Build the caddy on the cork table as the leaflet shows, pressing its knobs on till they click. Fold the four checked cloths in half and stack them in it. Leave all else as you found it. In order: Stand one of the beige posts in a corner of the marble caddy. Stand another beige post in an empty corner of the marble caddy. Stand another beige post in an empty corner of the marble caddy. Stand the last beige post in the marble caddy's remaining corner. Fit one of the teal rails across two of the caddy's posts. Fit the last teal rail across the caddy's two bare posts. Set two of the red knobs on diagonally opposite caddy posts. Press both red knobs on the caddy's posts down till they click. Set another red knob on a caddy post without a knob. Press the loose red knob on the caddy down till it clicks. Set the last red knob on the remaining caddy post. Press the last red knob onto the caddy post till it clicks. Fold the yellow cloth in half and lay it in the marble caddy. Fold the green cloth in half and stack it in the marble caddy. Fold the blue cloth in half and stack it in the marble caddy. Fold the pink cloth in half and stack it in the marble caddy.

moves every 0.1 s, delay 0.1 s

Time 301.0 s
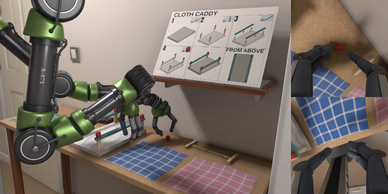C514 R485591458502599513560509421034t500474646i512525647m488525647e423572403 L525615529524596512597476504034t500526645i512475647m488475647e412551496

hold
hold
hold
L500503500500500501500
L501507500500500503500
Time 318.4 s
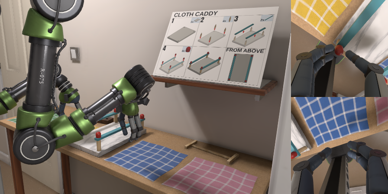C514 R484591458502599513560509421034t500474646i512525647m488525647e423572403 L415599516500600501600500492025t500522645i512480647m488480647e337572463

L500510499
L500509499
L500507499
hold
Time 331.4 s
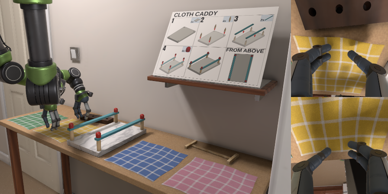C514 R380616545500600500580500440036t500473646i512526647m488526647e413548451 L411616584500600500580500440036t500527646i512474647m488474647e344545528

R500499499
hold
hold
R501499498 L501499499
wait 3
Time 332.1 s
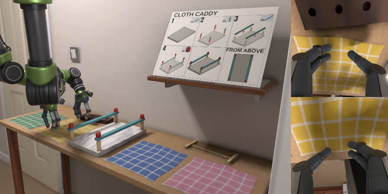C514 R380616545500600500580500440036t500473646i512526647m488526647e413548451 L411616584500600500580500440036t500527646i512474647m488474647e344545528

hold
R500505499 L499504498
R500510499 L499509498
R500513499 L499512498
R500512499 L500512499
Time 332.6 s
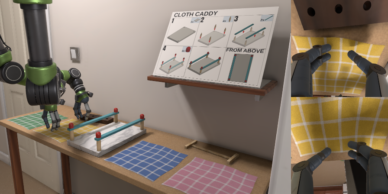C514 R380617545500600500580500440036t500473646i512526647m488526647e413548451 L411617584500600500580500440036t500527646i512474647m488474647e344545528

R500510499 L500511499
R500509499 L500509499
R500508498 L500508498
R500507498 L500506499
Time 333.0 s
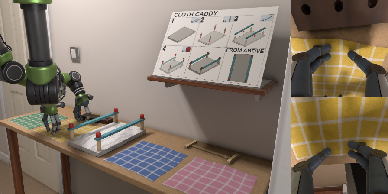C514 R380621545500600500580500440036t500473646i512526647m488526647e413548452 L411621584500600499580500440036t500527646i512474647m488474647e345544529

R500505499 L500505499
R500504499 L500504499
R500503499
hold
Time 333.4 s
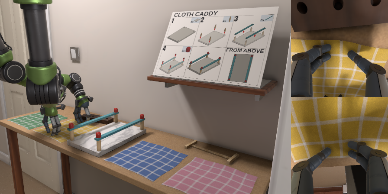C514 R380623545500600500580500440036t500473646i512526647m488526647e413548452 L411623584500600500580500440036t500527646i512474646m488474647e345544529

hold
Rt500504500i500496500m500496500 Lt500495499i500504500m500504500
Rt500505500i500495500m500495500 Lt500494500m500505500
Rt500505500
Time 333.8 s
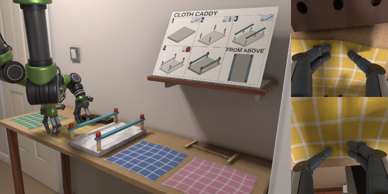C514 R380623545500600500580500440034t500475646i512526647m488526647e413548452 L411623584500600500580500440034t500525645i512474646m488474647e345544529

Rt500505500i500494500m500495500 Lt500495500i500505500m500505500
Rt500505500i500494500m500498500 Lt500495500m500505500
Rt500505500i500495500m500499500 Lt500494500m500505500
Rt500505500i500494500 Lt500495500i500501500m500505500
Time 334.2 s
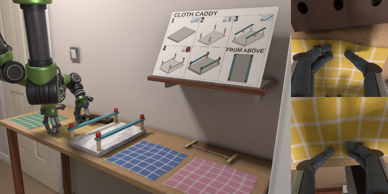C514 R381623545500600500580500440026t500480646i512521647m488525647e413548452 L411623584500600500580500440025t500519646i512475647m488480647e345544529

Rt500505500 Lt500494500m500505500
Rt500505500i500498499 Lt500494500m500505500
Rt500506500 Lt500494500i500501500m500505500
Rt500506500 Lt500494500m500506500
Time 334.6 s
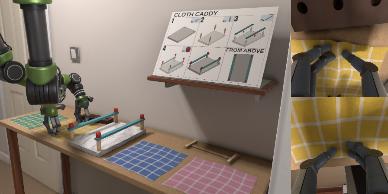C514 R381623545500600500580500440020t500486646i512521647m488525647e413548452 L411623584500600500580500440016t500512646i512474647m488485647e345544529

Rt500506500 Lt500494500i500501500m500506500
Rt500506500 Lt500494500m500507500
Rt500505498i500497499m500496499 Lt500494499m500502499
Rt500510495i500492498m500491498 Lt500495498i500503499m500505498
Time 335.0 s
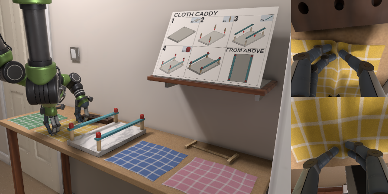C514 R380623545500600500580500440015t500490647i512520646m488525647e413548452 L411623584500600500580500440009t500506646i512475647m488487648e345544529

Rt500516491i500487496m500486496 Lt500490495i500509498m500511496
Ri500488496m500487496 Lt500485491i500513496m500515494
Ri500491497 Lt500485492i500512497m500516494
hold
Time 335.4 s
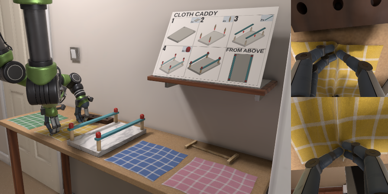C514 R381623545500600500580500440000t500500641i512513645m488516644e413548452 L411623584500600500580500440000t500502644i512483645m488488647e345544529

hold
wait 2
R500497499 L500498499
R500494499 L500495499500500499500
R499491499501500501500 L500491499
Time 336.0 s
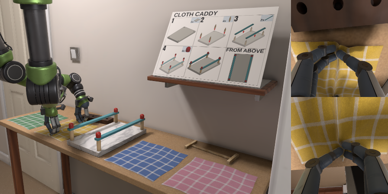C514 R381623545500600500580500440000t500500641i512513645m488516644e413548452 L411623584500600500580500440000t500501644i512484645m488488647e345544529

R499489499t500507497 L500488499499500498500
R499487499501500502500 L500486499m500515494
R500484499m500494499 L500484499499500498500
R500481499501500502500t500508496i500491497 L501481498499500498500
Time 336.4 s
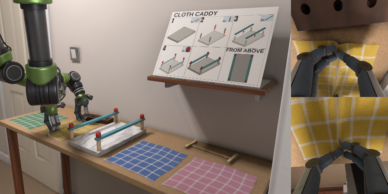C514 R380620545499600501580501440000t500500641i512513645m488515644e413548451 L411620584502600499580498440000t500501644i512484645m488488647e344544528

R500478498502500502500 L502478498498500498500i500506498
R501475497502500502500 L502475497498500498500
R503471496502500502500m500494498 L503471497498500497500
R505467495502500503500i500490497 L505466496498500497500
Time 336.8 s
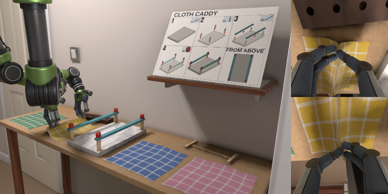C514 R380613545497600502580504440000t500500642i512513645m488515645e414548449 L412613583504600497580495440000t500501644i512485645m488488647e344545528

R507463495502500503500 L507462495497500496500
R508461493502500503500 L509460494497500496500
R510460493502500503500t500509496m500493498 L510460493497500496500
R512460493502500503500 L513460493
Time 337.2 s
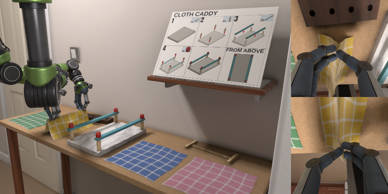C514 R382602544493600505580508440000t500500642i512513645m488515645e415549445 L414602582508600494580490440000t500501644i512485645m488488647e343545527

R515462494 L516461494498500498500
R520465495501500501500i500490496 L521463495
R524467496t500510495m500492497 L525466496499500499500
R526471496i500489496 L526470496
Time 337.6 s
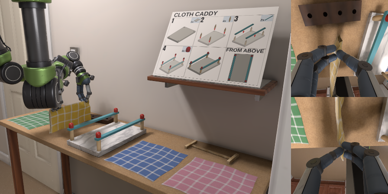C514 R387589542491599507579512440000t500500642i512513646m488515645e416549442 L419589580511599492579487441000t500501644i512485645m488488647e345545528

R525473497 L526473497
R522477497 L523476497
R519480498 L521478498
R516483498 L517482497
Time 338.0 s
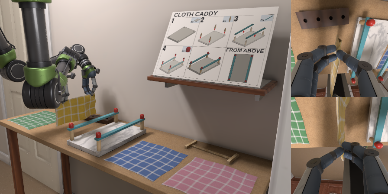C514 R396580541490599507579512440000t500500642i512513646m488515645e416549443 L427580579511599492579486441000t500501644i512485645m488488647e350543531

R514485498 L514485498
R511487498 L512488498
R509490497 L510489499
R506493498 L506492499
